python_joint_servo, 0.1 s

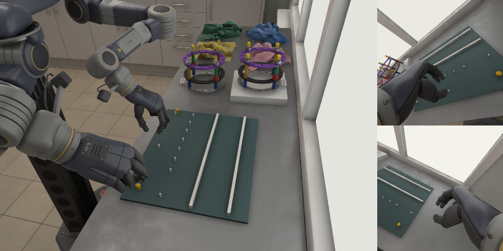R joints 95 62 -48 98 85 -96 3, 378 -453 230, 3 34 -94, 100 -9 0, 24, tips 15 27 125, 24 66 125, 7 67 125, -10 40 66, -22 39 60. L joints -19 83 -94 90 48 -99 108, 364 -160 108, 0 1 -100, -100 1 0, 25, tips 15 -27 125, 24 -66 125, 6 -67 125, -10 -40 66, -21 -39 59. Torso joints 654. Base. Camera 548 -823 641, -9 78 -62, 100 8 -4
right.servo_j([1.664, 1.089, -0.836, 1.709, 1.477, -1.669, 0.046])
right.gripper.move(0.024)
right.move_thumb(0.015, 0.027, 0.125)
right.move_index(0.024, 0.066, 0.125)
right.move_middle(0.007, 0.067, 0.125)
right.move_ring(-0.010, 0.040, 0.066)
right.move_little(-0.022, 0.039, 0.060)
left.servo_j([-0.332, 1.443, -1.635, 1.576, 0.830, -1.725, 1.880])
left.gripper.move(0.025)
left.move_thumb(0.015, -0.027, 0.125)
left.move_index(0.024, -0.066, 0.125)
left.move_middle(0.006, -0.067, 0.125)
left.move_ring(-0.010, -0.040, 0.066)
left.move_little(-0.021, -0.039, 0.059)
torso.move(0.654)
base.move(0.000, 0.000, 0.000)

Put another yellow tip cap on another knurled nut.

right.move_thumb(0.015, 0.027, 0.124)
right.move_index(0.024, 0.067, 0.125)
right.move_middle(0.006, 0.067, 0.125)
right.move_little(-0.021, 0.039, 0.060)
left.servo_j([-0.485, 1.435, -1.628, 1.392, 0.828, -1.671, 1.848])
left.move_thumb(0.015, -0.026, 0.125)
